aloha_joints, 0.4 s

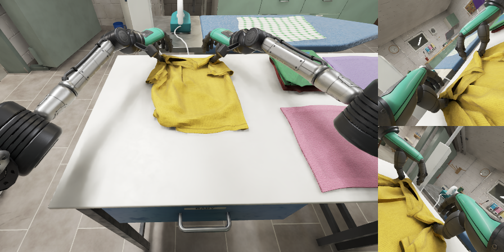R joints 82 20 -73 45 96 -23 -27, 784 -77 938, 41 27 -87, 73 48 49, 31, tips 15 24 124, 21 70 125, 4 70 125, -13 71 122, -28 73 109. L joints 71 15 -44 46 72 -33 -29, 785 86 939, 42 -27 -87, -73 47 -50, 31, tips 15 -24 125, 21 -70 125, 4 -70 125, -13 -71 122, -28 -72 110. Torso joints 235. Base. Head 0 42. Camera 141 0 1282, 65 0 -76, 0 -100 0
[1.245, 0.267, -0.770, 0.803, 1.250, -0.572, -0.503, 0.32, 0.015, -0.024, 0.125, 0.021, -0.070, 0.125, 0.004, -0.070, 0.125, -0.013, -0.071, 0.122, -0.028, -0.072, 0.110, 1.427, 0.353, -1.275, 0.791, 1.669, -0.402, -0.463, 0.32, 0.015, 0.024, 0.124, 0.021, 0.070, 0.125, 0.004, 0.070, 0.125, -0.013, 0.071, 0.122, -0.028, 0.073, 0.109, 0.235, 0.000, 0.000, 0.000, -0.002, 0.734]

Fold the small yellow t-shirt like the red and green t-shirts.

[1.277, 0.291, -0.775, 0.848, 1.216, -0.625, -0.426, 0.39, 0.015, -0.020, 0.125, 0.021, -0.073, 0.125, 0.004, -0.073, 0.125, -0.013, -0.073, 0.122, -0.027, -0.076, 0.110, 1.497, 0.389, -1.347, 0.841, 1.673, -0.421, -0.373, 0.39, 0.015, 0.020, 0.124, 0.021, 0.073, 0.125, 0.004, 0.073, 0.125, -0.013, 0.073, 0.122, -0.028, 0.076, 0.109, 0.235, 0.000, 0.000, 0.000, -0.003, 0.734]
